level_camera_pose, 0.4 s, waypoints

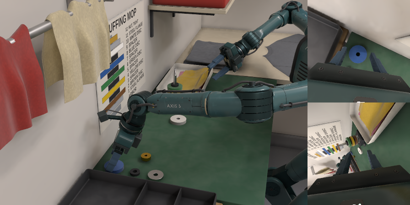R 230 587 1451, -76 46 -45, 40 89 24, 50. L -128 667 970, -43 90 4, 10 0 99, 70. Base. Camera 700, -1 44 90, 100 1 0
R557647613424546455540589524050 L468667492457590504510500599070 B500500500

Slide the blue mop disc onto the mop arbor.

L468671492457590504510500599066
